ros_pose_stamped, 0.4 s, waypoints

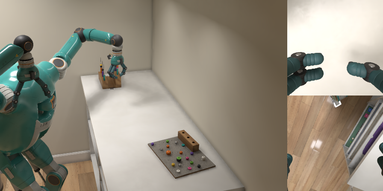R 278 -283 1166, -1 0 -100, 47 88 0, 126, tips 0 -75 146, 12 74 147, -12 74 147. L 374 444 991, 0 0 -100, 46 89 0, 31, tips 0 24 129, 12 -23 131, -12 -23 130. Base. Camera 1088 -1332 1772, -27 86 -43, 96 30 0
right_pose: {position: {x: 0.2782, y: -0.2834, z: 1.1663}, orientation: {x: -0.243, y: -0.970, z: 0.001, w: 0.003}}
right_gripper: {position: 0.1261}
right_thumb: {thumb_x: 0.0000, thumb_y: -0.0749, thumb_z: 0.1456}
right_index: {index_x: 0.0115, index_y: 0.0736, index_z: 0.1467}
right_middle: {middle_x: -0.0115, middle_y: 0.0736, middle_z: 0.1467}
left_pose: {position: {x: 0.3744, y: 0.4436, z: 0.9910}, orientation: {x: -0.238, y: -0.971, z: 0.001, w: 0.001}}
left_gripper: {position: 0.0305}
left_thumb: {thumb_x: 0.0000, thumb_y: 0.0245, thumb_z: 0.1292}
left_index: {index_x: 0.0115, index_y: -0.0231, index_z: 0.1308}
left_middle: {middle_x: -0.0115, middle_y: -0.0232, middle_z: 0.1304}
base: {forward: 0.0000, left: 0.0000, turn_left: 0.000}

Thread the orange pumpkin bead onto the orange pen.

right_pose: {position: {x: 0.2783, y: -0.2840, z: 1.1661}, orientation: {x: -0.243, y: -0.970, z: 0.001, w: 0.003}}
left_pose: {position: {x: 0.3744, y: 0.4430, z: 0.9913}, orientation: {x: -0.238, y: -0.971, z: 0.001, w: 0.001}}
left_thumb: {thumb_x: 0.0000, thumb_y: 0.0248, thumb_z: 0.1293}
left_index: {index_x: 0.0115, index_y: -0.0232, index_z: 0.1307}
left_middle: {middle_x: -0.0115, middle_y: -0.0228, middle_z: 0.1303}
base: {forward: 0.0483, left: -0.0573, turn_left: 0.001}
